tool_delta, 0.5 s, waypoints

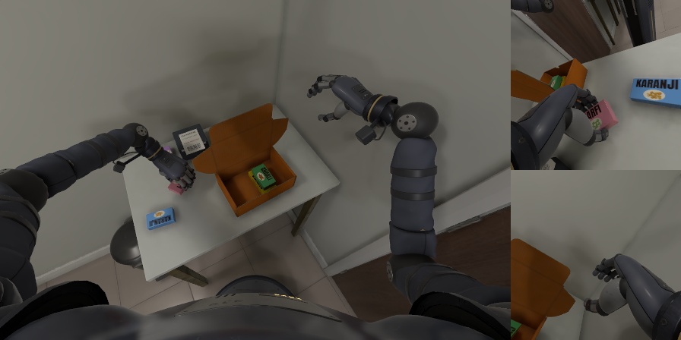R 164 381 446, -42 79 46, -42 -61 67, 50, tips 15 15 124, 21 79 125, 4 79 125, -12 80 122, -27 82 109. L -277 679 374, -1 100 0, -89 -1 45, 46, tips 16 -14 124, 21 -76 125, 4 -76 125, -12 -75 122, -28 -85 109. Base. Head 2 57. Camera 738, 0 84 54, 100 0 0

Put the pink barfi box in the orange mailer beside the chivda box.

R502500499500500500501t500500500i500500500m500500500r500500500 L534474487497496424485t499478496i500512498m500507498r500503499l500501500 B500500500
